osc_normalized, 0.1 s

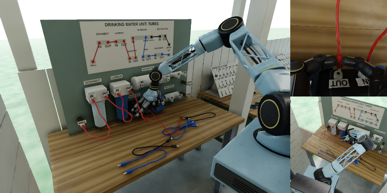R 774 -42 83, 14 10 -99, 12 99 11, 8, tips 0 -14 156, 30 124 158, 0 16 159, -30 126 155. Base. Camera 8 627 636, 71 -58 -39, -64 -76 -3

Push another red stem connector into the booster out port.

[0.016, -0.005, -0.002, 0.005, -0.011, -0.021, 1.00, 0.000, 0.000, 0.000, 0.000, 0.000, 0.000, 0.000, 0.000, 0.000, 0.000, 0.000, 0.000, 0.000, 0.000, 0.000]
